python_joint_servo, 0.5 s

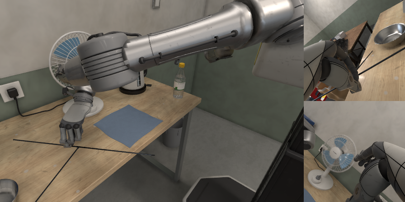R joints 52 11 -79 131 -19 -102 72, 456 140 337, 52 24 -82, 75 34 57, 104, tips 9 -10 133, 24 112 135, 6 108 135, -11 111 132. L joints 48 63 -66 70 -129 110 -38, 505 577 96, -16 22 -96, 56 -78 -27, 0, tips 19 -47 121, 21 -60 124, 7 -48 68, -11 -46 60. Torso joints 829. Camera 20 756 550, 54 -67 -51, -76 -65 4
right.servo_j([0.905, 0.190, -1.376, 2.291, -0.329, -1.789, 1.261])
right.gripper.move(0.104)
right.move_thumb(0.009, -0.010, 0.133)
right.move_index(0.024, 0.112, 0.135)
right.move_middle(0.006, 0.108, 0.135)
right.move_ring(-0.011, 0.111, 0.132)
left.servo_j([0.839, 1.108, -1.155, 1.224, -2.247, 1.922, -0.658])
left.gripper.move(0.000)
left.move_thumb(0.019, -0.047, 0.121)
left.move_index(0.021, -0.060, 0.124)
left.move_middle(0.007, -0.048, 0.068)
left.move_ring(-0.011, -0.046, 0.060)
torso.move(0.829)

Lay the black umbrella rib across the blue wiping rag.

right.gripper.move(0.074)
right.move_index(0.017, 0.112, 0.134)
right.move_middle(0.007, 0.047, 0.081)
right.move_ring(-0.011, 0.043, 0.072)
left.move_thumb(0.020, -0.056, 0.117)
left.move_index(0.022, -0.047, 0.116)
